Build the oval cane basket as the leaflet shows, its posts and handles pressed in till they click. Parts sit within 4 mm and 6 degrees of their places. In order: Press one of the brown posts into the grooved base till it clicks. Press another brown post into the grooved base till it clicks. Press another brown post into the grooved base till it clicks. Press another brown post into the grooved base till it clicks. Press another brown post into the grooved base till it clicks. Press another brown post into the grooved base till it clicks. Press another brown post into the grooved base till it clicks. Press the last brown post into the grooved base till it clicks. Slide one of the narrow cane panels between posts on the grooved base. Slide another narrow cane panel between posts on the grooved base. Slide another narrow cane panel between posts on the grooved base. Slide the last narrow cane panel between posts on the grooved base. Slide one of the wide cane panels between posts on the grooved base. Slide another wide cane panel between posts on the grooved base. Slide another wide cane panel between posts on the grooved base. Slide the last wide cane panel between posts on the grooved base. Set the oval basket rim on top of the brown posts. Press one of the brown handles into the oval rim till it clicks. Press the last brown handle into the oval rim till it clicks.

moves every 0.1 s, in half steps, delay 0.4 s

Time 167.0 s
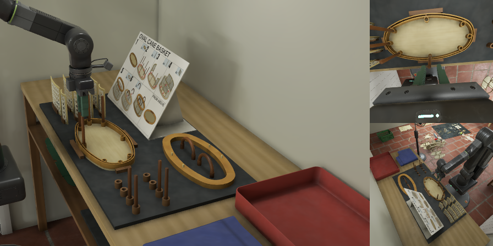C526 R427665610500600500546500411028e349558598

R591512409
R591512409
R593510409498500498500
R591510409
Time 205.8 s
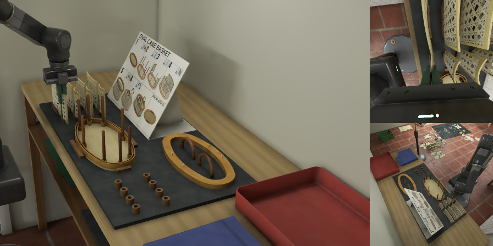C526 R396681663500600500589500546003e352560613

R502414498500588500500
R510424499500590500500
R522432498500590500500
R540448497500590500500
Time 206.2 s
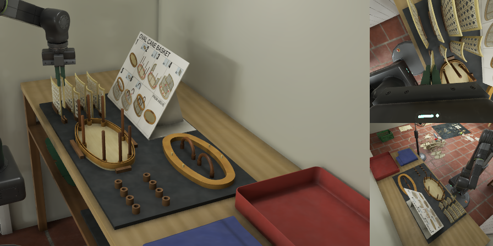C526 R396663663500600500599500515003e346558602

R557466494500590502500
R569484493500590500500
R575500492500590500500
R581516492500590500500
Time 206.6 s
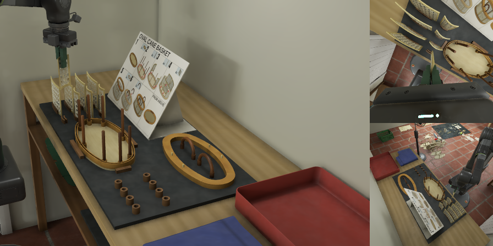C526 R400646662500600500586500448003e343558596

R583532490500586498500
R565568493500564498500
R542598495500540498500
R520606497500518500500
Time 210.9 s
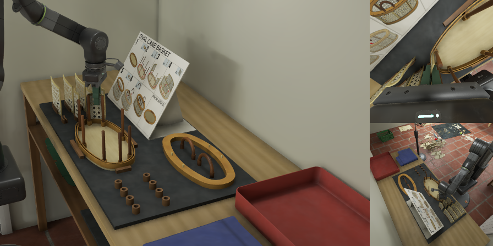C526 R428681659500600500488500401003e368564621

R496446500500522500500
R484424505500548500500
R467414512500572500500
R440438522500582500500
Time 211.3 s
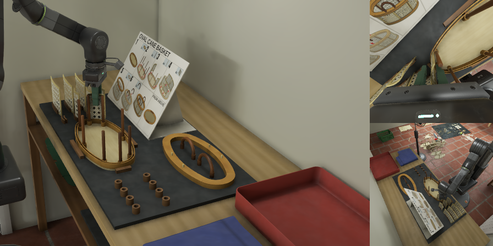C526 R428680660500600500488500401024e367564621

R421474532500584500500
R421508534500574500500
R432528529500558500500
R459534517500534500500
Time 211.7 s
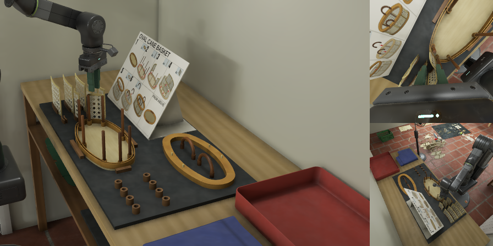C526 R425665661500600500454500411024e359561614

R486532505502514500500
R498520498
hold
hold
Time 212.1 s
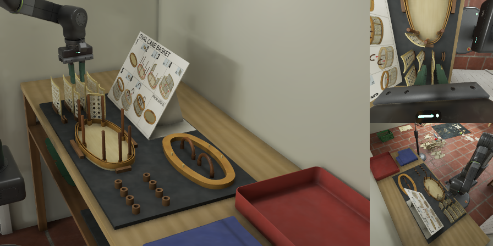C526 R408664668500600499415500448024e353560611

hold
R500518500
R500536500
R500546498
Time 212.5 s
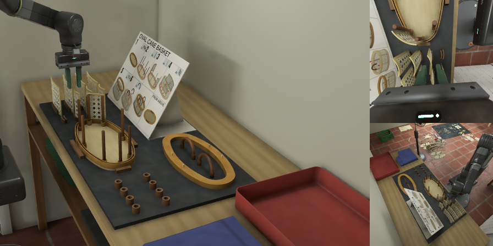C526 R407669669500600500412500453024e353560612

R500546498
R500538498
R500526500500502500500
hold
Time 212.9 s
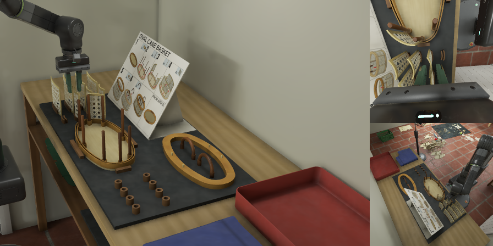C526 R407674669500600500412500453024e355560614

R500502498
hold
hold
R498500498500500500476
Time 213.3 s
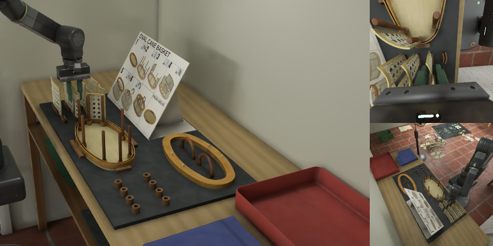C526 R407682669500600500411500454024e358562619

hold
hold
R500498500
hold
hold
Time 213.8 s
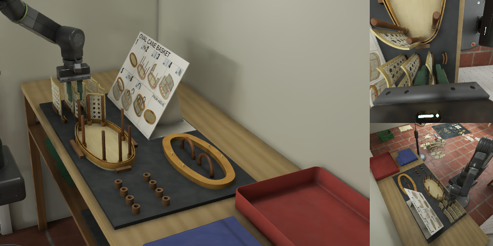C526 R407682668500600500411500454024e358562620

hold
hold
hold
hold
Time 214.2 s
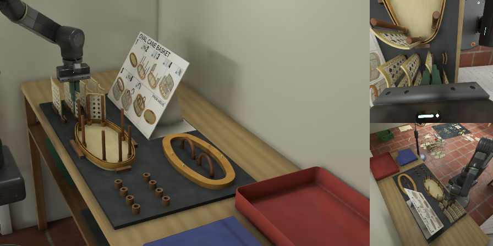C526 R407682669500600500411500454003e358562620

hold
hold
hold
hold
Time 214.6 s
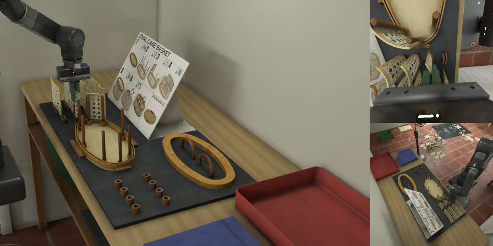C526 R407682669500600500411500454003e358562620

hold
hold
hold
hold
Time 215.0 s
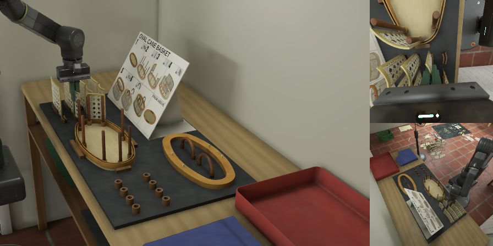C526 R407682669500600500411500454003e358562620

hold
R500472498
R500442498
R500414498
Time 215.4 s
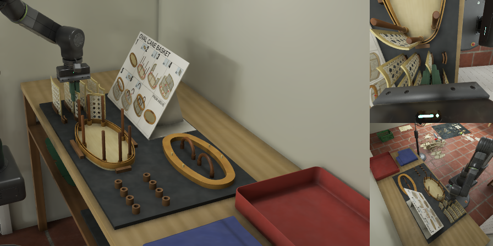C526 R407682669500600500411500454003e358562620

R500396496500498500500
R507392480500494500500
R519398459500490500500
R535428428500482500500
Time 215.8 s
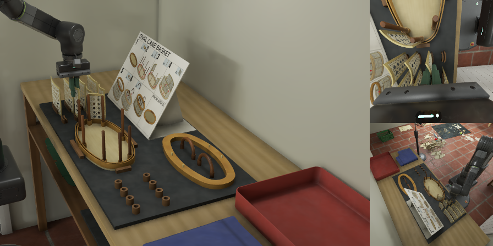C526 R407676668500600500411500454003e355561616

R547458405498474500500
R554478394498468500500
R556486392498464500500
R556490390498462500500
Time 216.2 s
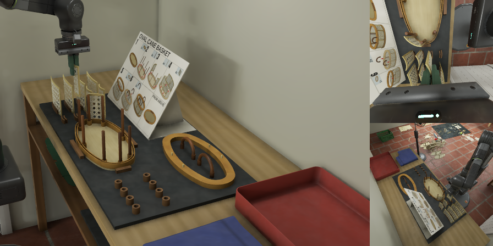C526 R409653664500600501413501450003e348558603

R554490390498460500500
R554490390498458498500
R554490390498458498500
R554488390498460500500
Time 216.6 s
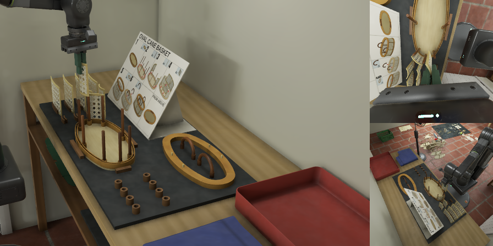C526 R420646642500600501427500431003e345558597

R556488390498460500500
R556490390498462500500
R554496392496466500500
R552520398498472498500
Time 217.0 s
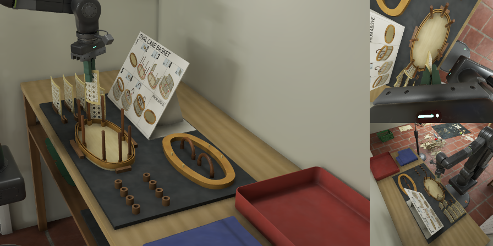C526 R432643618500600501452501412003e346558597

R545550411498478498500
R528586444498488500500
R512610479498496500500
R502610496
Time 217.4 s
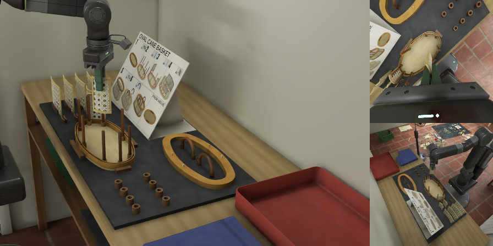C526 R444641594500600501478500402003e355559598

R498594500
R498568500
R498544502
R498520502
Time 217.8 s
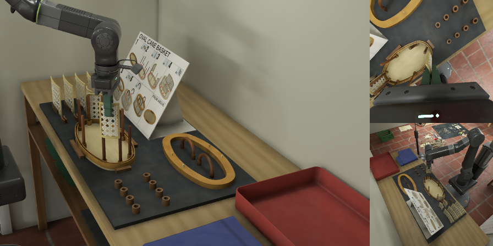C526 R451658581500600500488500401003e368561596

hold
hold
hold
hold
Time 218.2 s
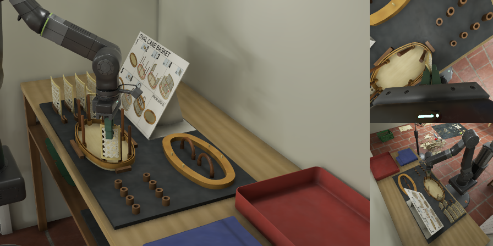C526 R451674581500600500488500401003e376563596

R498500502
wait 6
R500500502
R500504502
R500508502
R500508502
R498508502
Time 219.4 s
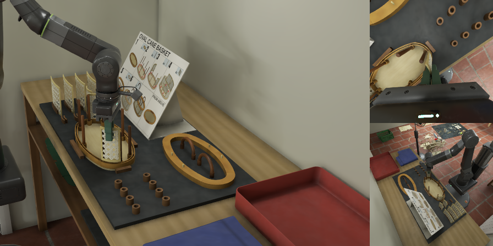C526 R451674581500600500488500401003e376563597

R498510500
R498510500
R498510500
R498510500
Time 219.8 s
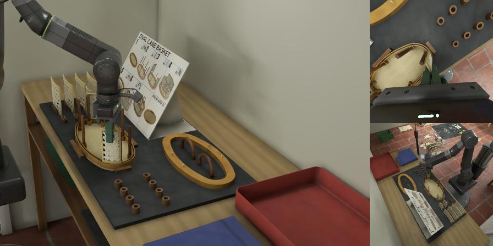C526 R451676581500600500488500401003e377564597

R498510500
R498510502
R498506502
hold
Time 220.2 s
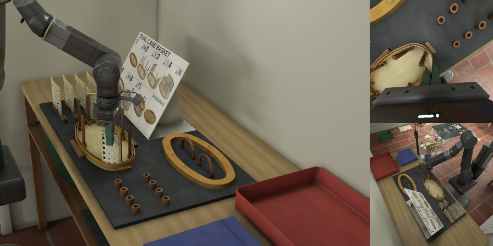C526 R451679581500600500488500401003e379564597

hold
R500500500500500500521
R500498500
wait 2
R498496500
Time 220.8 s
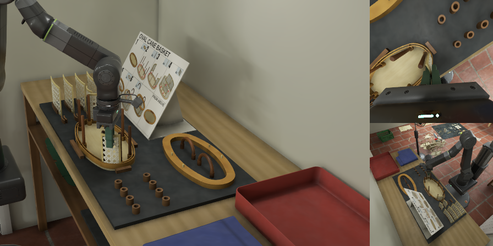C526 R451680581500600500488500401003e380564597

R498492500
R498470502
R496444506
R488420523500504500500
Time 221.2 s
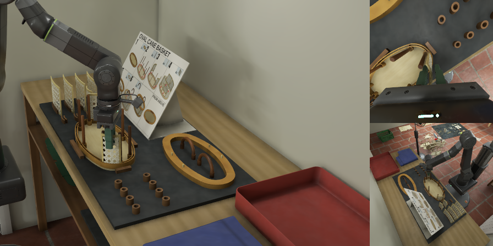C526 R451680581500600500488500401024e380565597

R482412547500510500500
R470438580500518500500
R460474605500526500500
R457496615500532500500
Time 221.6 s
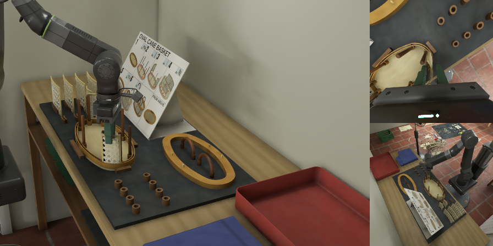C526 R451674582500600500488500401024e376563597

R457504615502538500500
R457506615502540500500
R457506617502540500500
R457508617502542500500
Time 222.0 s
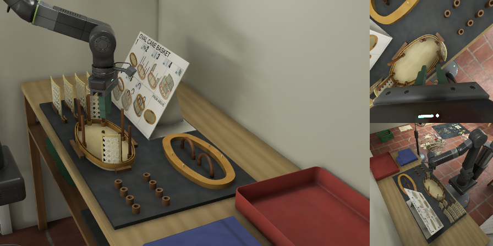C526 R445661598500600500475500403024e362560600

R457506617502544500500
R457506617502542500500
R459506617502538500500
R459506617502536500500
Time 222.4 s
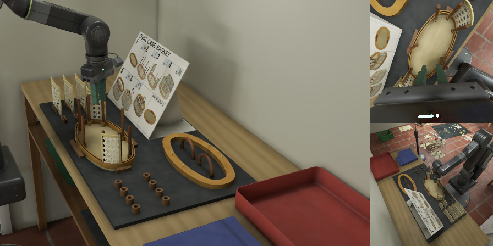C526 R436661623500600499448500414024e357559603

R458508613502534502500
R462512603502526502500
R470516586502520500500
R480524553502512500500
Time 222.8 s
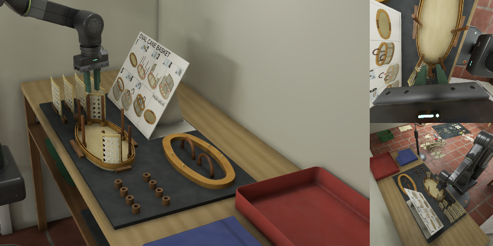C526 R426663649501600499424500435024e356560608

R492528521
R500520504
R500506500
hold
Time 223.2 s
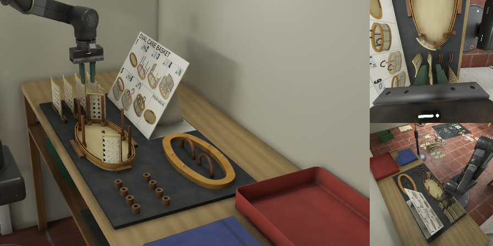C526 R418665671500600499412500452024e359561617

hold
hold
hold
R500500496
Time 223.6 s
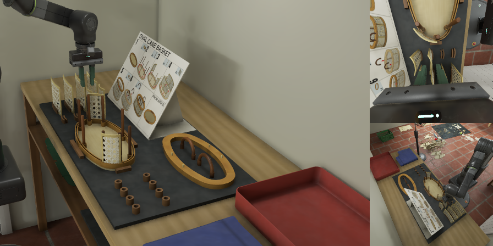C526 R417669674500600500412500453024e360562620

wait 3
R498518498
R498536498
R500546498
R500546498
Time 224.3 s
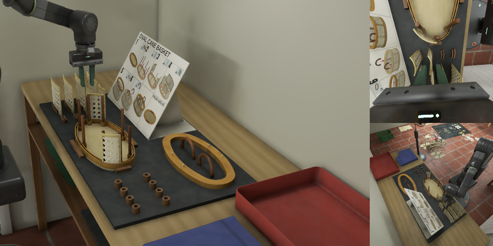C526 R417669674500600500412500453024e360562620

R500538498
R500524500
R498512498
hold
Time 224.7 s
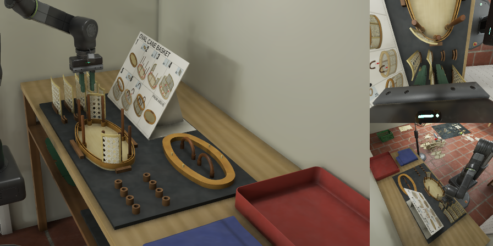C526 R417676674500600500412500453024e362563623

hold
hold
R500498498500500500476
hold
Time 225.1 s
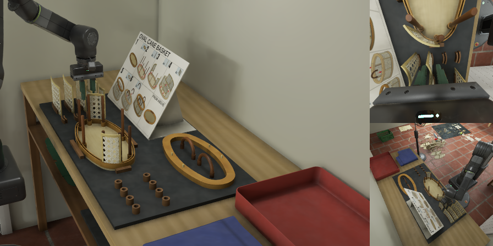C526 R417682674500600500412500453024e364565626

hold
hold
hold
hold
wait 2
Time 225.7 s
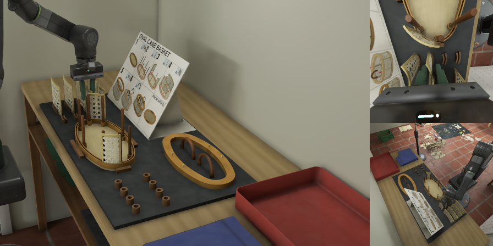C526 R417682674500600500412500453014e364565626

R498472500
R498442500500498500500
R498412498500484500500
R502392496500468500500
R509384485500456500500
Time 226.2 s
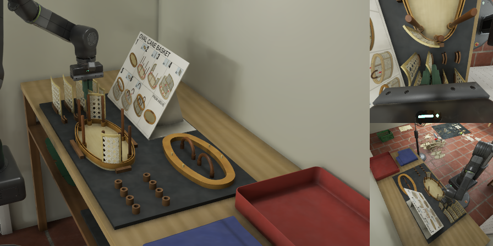C526 R417681674500600500412499453003e364565626

R516390467500446500500
R533418436500438500500
R551450408498432500500
R560474394498428500500
